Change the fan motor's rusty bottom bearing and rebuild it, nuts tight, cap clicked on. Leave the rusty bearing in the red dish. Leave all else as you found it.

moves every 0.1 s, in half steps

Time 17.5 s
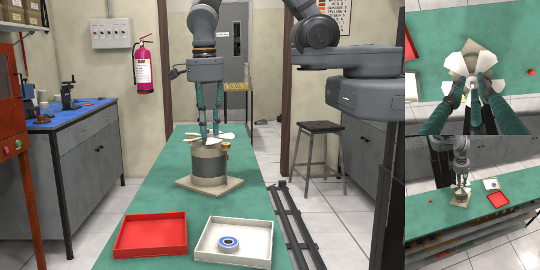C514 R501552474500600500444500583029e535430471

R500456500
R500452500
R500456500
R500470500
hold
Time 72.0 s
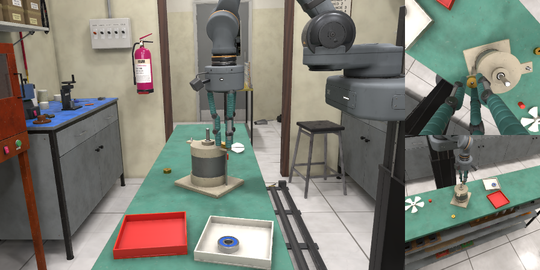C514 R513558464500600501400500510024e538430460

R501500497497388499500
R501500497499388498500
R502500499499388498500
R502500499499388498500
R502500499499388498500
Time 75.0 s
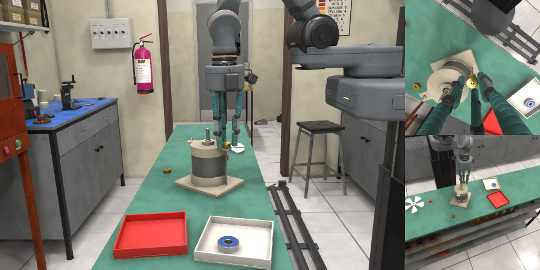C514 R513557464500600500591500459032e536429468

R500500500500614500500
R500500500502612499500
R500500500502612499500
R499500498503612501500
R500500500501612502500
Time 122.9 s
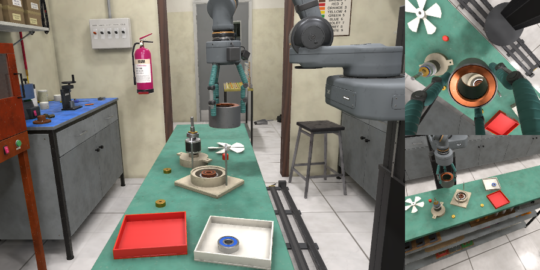C514 R515543497499600500599501486094e553423488

R548552571
R541568558
R533578546
R525586534
R516590524499500498500
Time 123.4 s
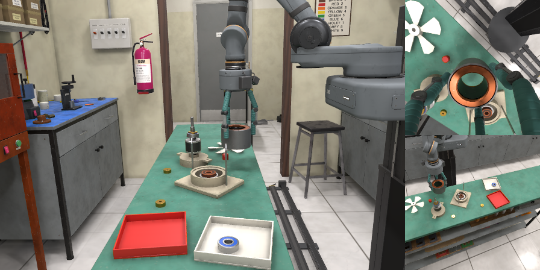C514 R524565511499600500599501486094e539432504

R511586513
R506574506e440576536
R504550501e462556514
R504526499e482534503
R501504497e496512501
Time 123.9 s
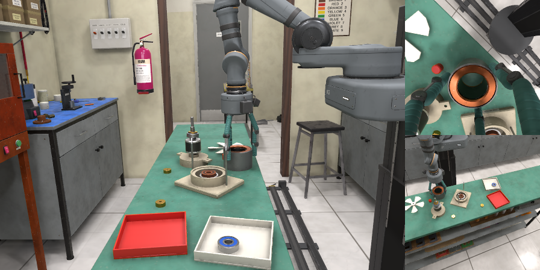C514 R525581512500600500599500486094e524448512

Re500504500
hold
hold
R500494500
hold
hold
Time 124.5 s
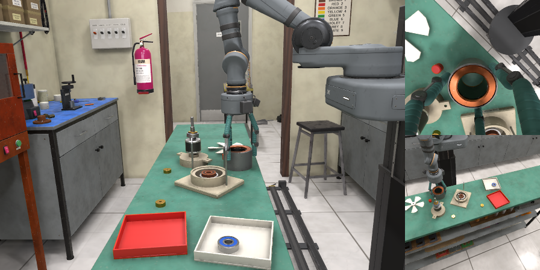C514 R525581512500600500599500486094e524448512

hold
R502500499500500500512
hold
hold
hold
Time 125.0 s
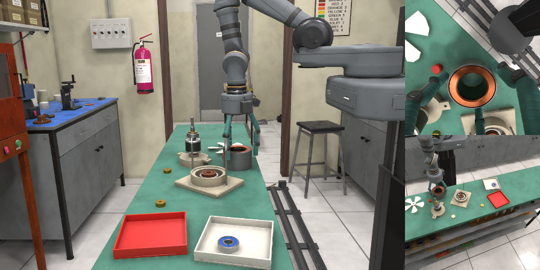C514 R525581512500600500599500486105e524448512

hold
hold
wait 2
R500484500
R500462500
R499436498
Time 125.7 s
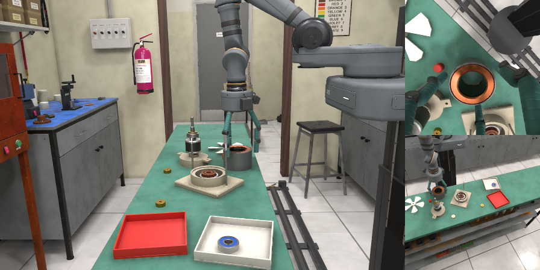C514 R525578512500600500599500486106e527445511

R496416493500500500460
R488408483500500500460
R480412469500500500460
R467426449500500500460
R457438436499502498460
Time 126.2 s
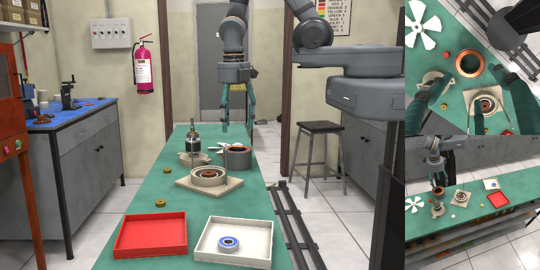C514 R521555505499600500599501486084e546428499

R449456426499502498461
R444472417
R443490411
R443506413500502500500
R450524421
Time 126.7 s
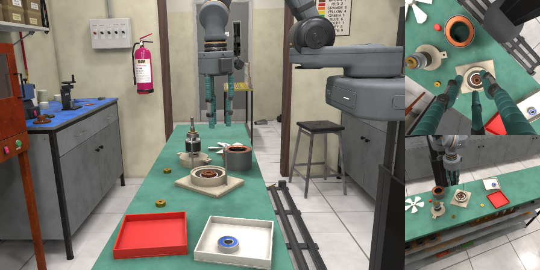C514 R507549484500600500599500484045e541427483

R459538435
R473550460
R488562483499502503500
R497578497
R501586502
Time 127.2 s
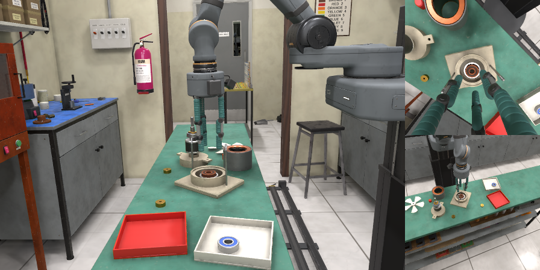C514 R501564474500600500599500483045e526437475

R501572502
R500548500
R500524500
hold
hold
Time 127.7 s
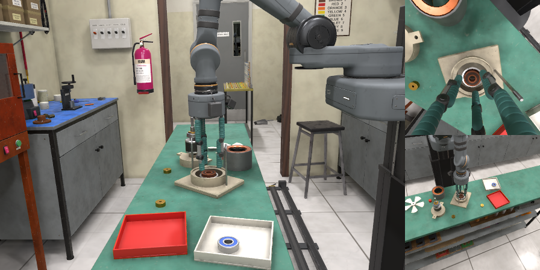C514 R501576474500600500598500483045e517445475

hold
R500512500
R500524500
R498528501
R500522500
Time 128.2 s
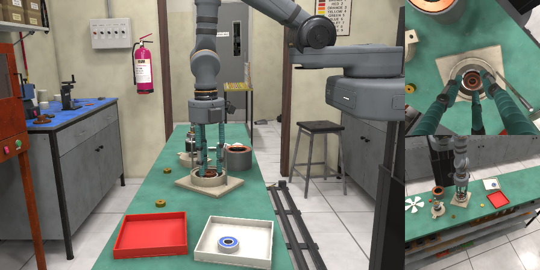C514 R501581474500600500599500483045e515449475

R500512500
hold
hold
R500500500500500500485
hold
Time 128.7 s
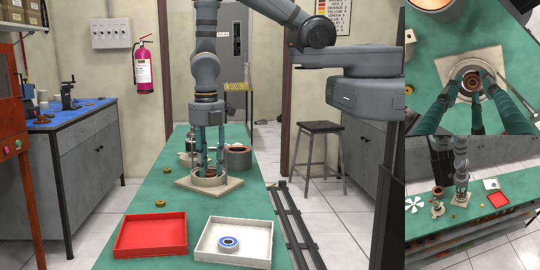C514 R501581474500600500599500483042e514450475

hold
hold
hold
hold
hold
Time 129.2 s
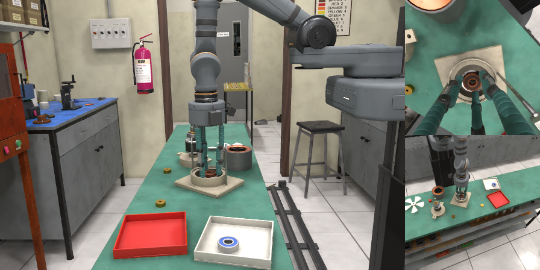C514 R501581474500600500599500483041e514450475

hold
hold
hold
hold
Re506502506
hold
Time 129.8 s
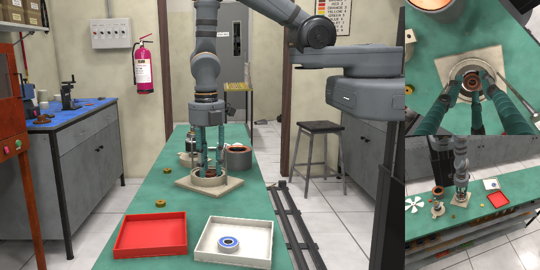C514 R501581474500600500599500483041e514450475

R501500502e513502508
Re518502511
Re518506511
R501500502e518504511
Re518504511
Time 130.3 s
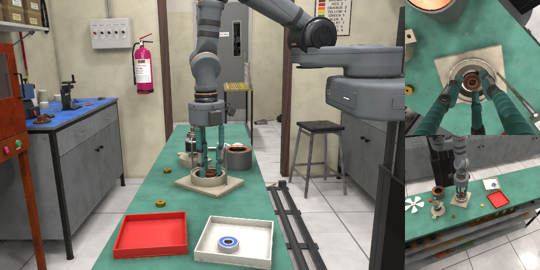C514 R501581474500600500599500483041e518451477

Re518508511
Re518508511
R499500503499500498500e517508514
R499498504496500495500
R499496503495500491500
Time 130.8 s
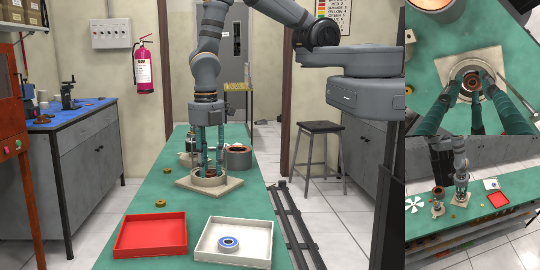C514 R501581474501600499599499483041e522453481

R498496501506502494500
R498496501515500500500
R501496502510500512500
R503494501498500515500
R503494503487500511500
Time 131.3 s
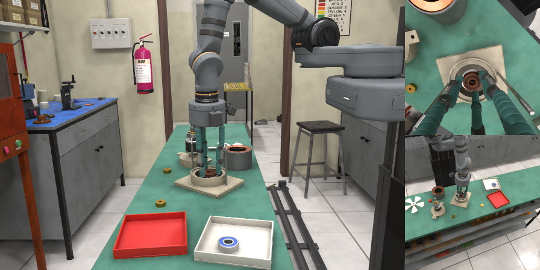C514 R501581474498600504598503482041e523452478

R501494504484500501500
R499494503490500488500
R496492501501500483500
R498492501512500490500
R499490498515500500500
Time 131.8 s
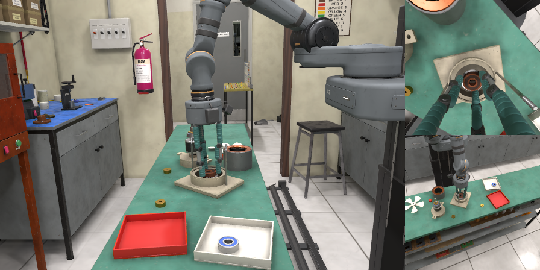C514 R501581474505600499598495483040e521453480

R500488500506500506500
R501486502499500509500
hold
R498486501497500503500
hold
